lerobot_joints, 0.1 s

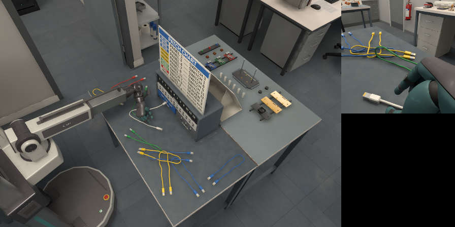R joints 8 80 211 -48 -99 163, 673 -262 58, 24 -57 -78, -93 -38 0, 9, tips 15 27 122, 15 68 123, 6 36 86, -8 32 78, -18 33 70. Torso joints 704. Base. Camera 62 -990 1400, 44 40 -80, 67 -74 0
{"j1.pos": 8.0, "j2.pos": 80.2, "j3.pos": 210.6, "j4.pos": -47.7, "j5.pos": -99.0, "j6.pos": 163.4, "grip.pos": 10, "thumb_x.pos": 14.7, "thumb_y.pos": 27.5, "thumb_z.pos": 121.9, "index_x.pos": 15.0, "index_y.pos": 67.7, "index_z.pos": 122.9, "middle_x.pos": 6.0, "middle_y.pos": 35.8, "middle_z.pos": 86.3, "ring_x.pos": -8.3, "ring_y.pos": 31.8, "ring_z.pos": 78.5, "little_x.pos": -18.0, "little_y.pos": 32.5, "little_z.pos": 70.2, "t1.pos": 703.8, "forward.pos": 0.0, "left.pos": 0.0, "turn_left.pos": 0.0}

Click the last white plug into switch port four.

{"j1.pos": 8.1, "j2.pos": 80.2, "j3.pos": 213.6, "j4.pos": -47.6, "j5.pos": -99.9, "j6.pos": 163.5, "grip.pos": 10, "thumb_x.pos": 14.6, "thumb_y.pos": 27.6, "thumb_z.pos": 121.9, "index_x.pos": 14.6, "index_y.pos": 68.3, "index_z.pos": 123.4, "middle_x.pos": 5.9, "middle_y.pos": 35.9, "middle_z.pos": 86.5, "ring_x.pos": -8.3, "ring_y.pos": 31.7, "ring_z.pos": 78.1, "little_x.pos": -17.8, "little_y.pos": 32.7, "little_z.pos": 70.6, "t1.pos": 703.8, "forward.pos": 0.0, "left.pos": 0.0, "turn_left.pos": 0.0}
